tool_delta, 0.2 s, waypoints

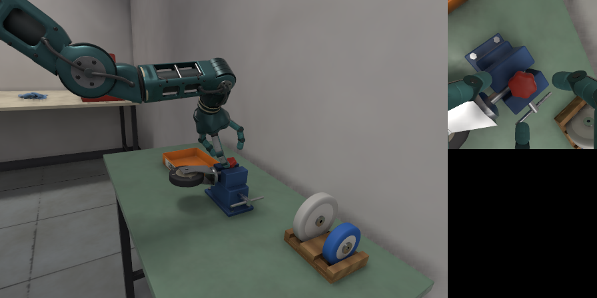R 24 281 698, 39 90 21, 80 -21 -56, 77, tips 0 -47 152, 40 23 152, -41 23 152. Base. Camera 446, 2 36 93, 100 -6 0

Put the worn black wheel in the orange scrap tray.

R495496491499495516529t500484500i515508500m486508500 B500500500
